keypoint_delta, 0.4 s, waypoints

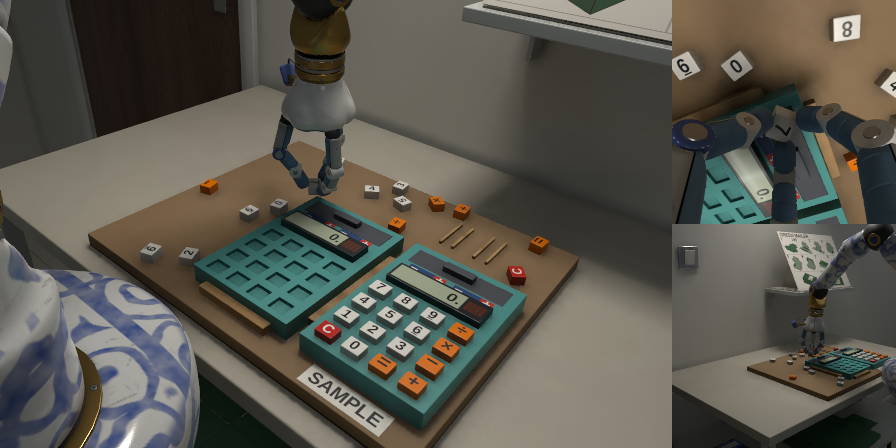R -9 370 674, 0 100 7, 100 0 -2, 20, tips 0 -17 147, 17 9 147, -15 9 146. Base. Camera 1252, 3 55 84, 100 -5 0

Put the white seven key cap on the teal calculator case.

R458501430521502489478499525t500507497i491495496m508495496 B500500500
